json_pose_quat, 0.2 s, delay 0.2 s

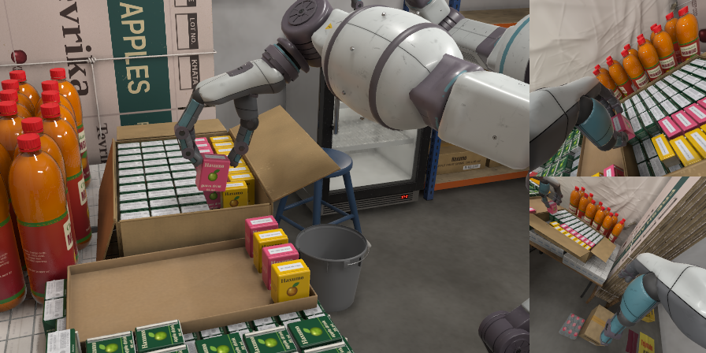R 452 -559 427, 0 0 -100, 100 0 0, 119, tips 21 -14 152, 30 130 154, 6 130 155. L 853 -54 287, 22 0 -98, -98 0 -22, 42, tips 21 -23 153, 33 -86 154, 9 -86 154. Base. Camera 992 775 622, -24 -88 -41, -96 26 0
{"right": {"position": [0.452, -0.559, 0.427], "rotation": [0.000, 0.707, 0.707, 0.000], "gripper": 0.119, "thumb": [0.021, -0.014, 0.152], "index": [0.030, 0.130, 0.154], "middle": [0.006, 0.130, 0.155]}, "left": {"position": [0.853, -0.054, 0.287], "rotation": [0.077, -0.704, 0.702, -0.078], "gripper": 0.042, "thumb": [0.021, -0.023, 0.153], "index": [0.033, -0.086, 0.154], "middle": [0.009, -0.086, 0.154]}, "base": [0.000, 0.000, 0.000]}

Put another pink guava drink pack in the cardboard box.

{"right": {"position": [0.451, -0.559, 0.427]}, "left": {"position": [0.845, -0.110, 0.282], "rotation": [0.102, -0.692, 0.707, -0.104], "gripper": 0.027, "thumb": [0.022, -0.033, 0.152], "index": [0.033, -0.081, 0.153], "middle": [0.008, -0.081, 0.153]}}
